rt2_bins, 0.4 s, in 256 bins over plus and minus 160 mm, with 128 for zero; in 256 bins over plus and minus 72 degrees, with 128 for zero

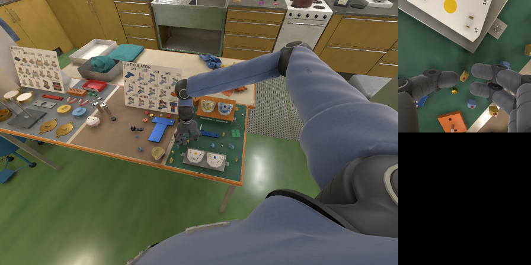R 667 -157 24, 0 1 -100, 10 99 1, 17, tips 0 -20 159, 15 19 160, -15 19 160. Base. Head -20 52. Camera 128 -32 816, 58 -21 -79, -34 -94 0

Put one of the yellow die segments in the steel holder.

0 126 128 120 128 128 128 226 128 128 128 128 128 128 128 128 128 128 128 128 128 128
